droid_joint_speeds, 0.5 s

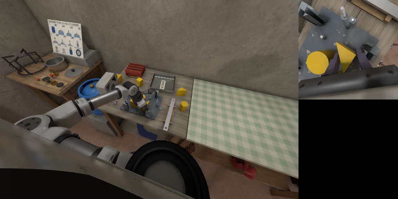R joints -97 94 104 123 85 55 25, 619 177 847, 26 -28 -92, -73 -68 0, 44. Torso joints 647. Base. Camera 241 24 1431, 59 20 -79, 32 -95 0

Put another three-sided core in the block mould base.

[-0.01, 0.05, -0.09, 0.02, -0.08, 0.04, 0.00, 0.48, 0.000, 0.000, 0.000, 0.000]
